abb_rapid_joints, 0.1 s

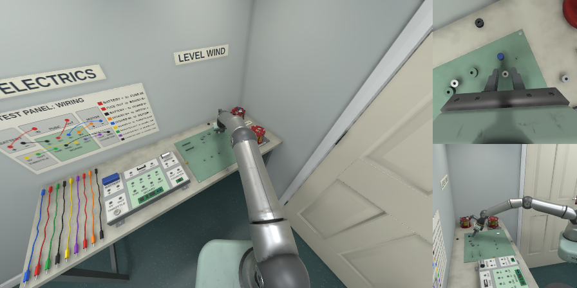R joints -10 71 2 45 1 36 -7, 839 164 20, 45 13 -88, 29 -96 0, 28. Torso joints 530. Head 2 45. Camera 13 153 719, 70 3 -71, 4 -100 0
MoveAbsJ [-10.1,71.2,2.2,45.0,1.3,35.9,-7.4], vmax, fine, tool0;
g_MoveTo 27.6;
Set_torso [529.6];
Set_head [2.2,45.4];

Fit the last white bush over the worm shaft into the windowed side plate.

g_MoveTo 0.0;
